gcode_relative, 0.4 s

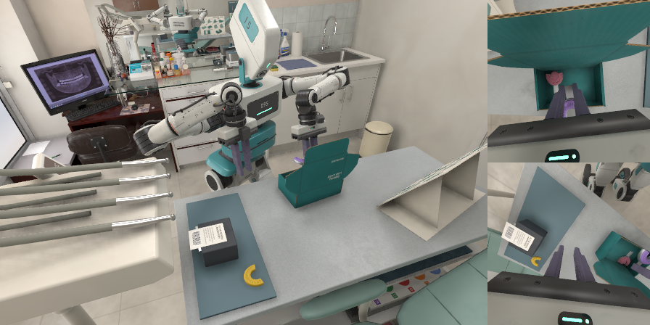R 353 -330 217, 16 -1 -99, 6 100 0, 26. L 447 -53 138, 26 -9 -96, -32 -95 0, 19. Base. Camera 873 -806 742, -60 55 -58, 70 72 -4

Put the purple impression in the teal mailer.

T2 G91 G1 X-1.8 Y-49.6 Z-64.0 A0.0 B-0.7 C-2.5 S14.9
